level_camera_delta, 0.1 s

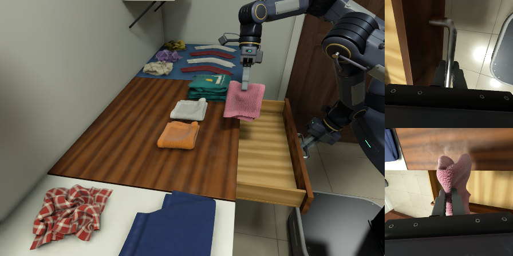R 165 363 702, -9 90 -42, 19 43 88, 10. L 427 629 687, -46 89 9, 87 46 -18, 12. Base. Camera 1349, -2 61 80, 100 3 0

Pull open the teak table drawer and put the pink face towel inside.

R500500500500500500495 L502500499500501499515 B500500500
